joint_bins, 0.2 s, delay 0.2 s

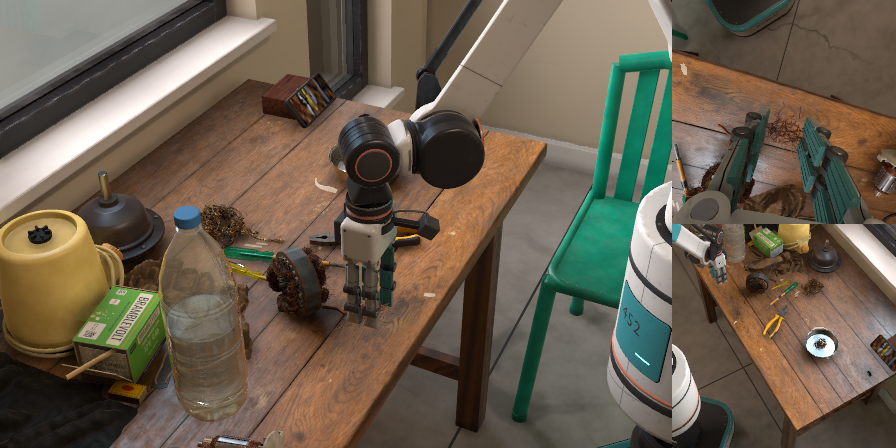R joints 8 33 147 0 90 33, 559 -72 121, 0 0 -100, 66 75 0, 42. Torso joints 101. Camera 884 898 970, -23 -79 -57, -96 29 -3

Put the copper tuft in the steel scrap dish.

147 127 129 128 129 97 69 128
